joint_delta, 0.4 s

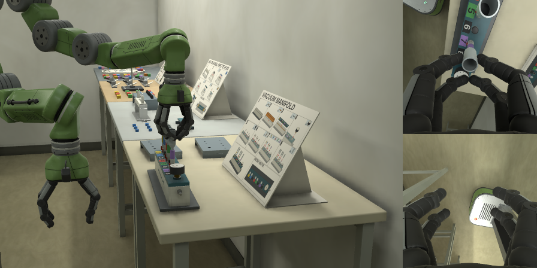R joints 43 -22 66 54 138 121 -100, 367 -462 934, 0 0 -100, -96 -27 0, 68, tips 18 -42 146, 18 42 146, -18 42 146, -18 -42 147. L joints -32 40 26 34 136 126 15, 577 -112 1038, -1 0 -100, 88 47 -1, 16, tips 18 16 146, 18 -16 147, -18 -9 144, -18 7 144. Torso joints 847. Base. Camera 680 -1531 1384, -2 97 -23, 100 2 0

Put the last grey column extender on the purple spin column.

R500500500500500500500501t500500500i500501500m500500500r500499500 L501498488504510483510486t500494498i500509497m500500500r500500500 B500500500
